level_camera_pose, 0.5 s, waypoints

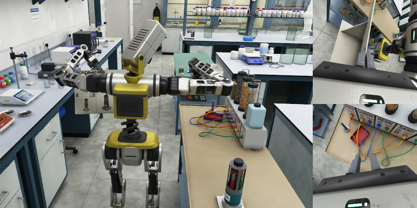R 338 584 1720, 42 86 29, 56 0 -83, 27. L -360 508 1779, 69 67 -28, 11 -48 -87, 3. Base. Camera 886, 1 38 92, 100 -2 0
R584646680542586529556500417027 L410627695569567472511452413003 B500500500

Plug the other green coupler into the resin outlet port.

R581643681540587530561500420027 L410627695569567471511451413000 B499500500
